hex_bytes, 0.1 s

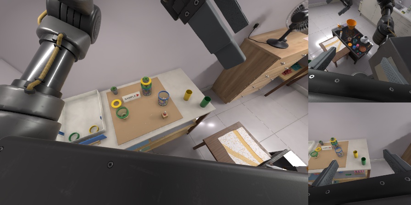R 554 201 144, -35 42 84, 89 -14 44, 110. L 119 73 162, 71 56 -42, -49 -3 -87, 110. Base. Head 7 57. Camera 1585, 0 84 54, 100 0 0

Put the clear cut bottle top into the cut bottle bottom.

8008008008008008000007B47727FE8178007EF000800800800800800
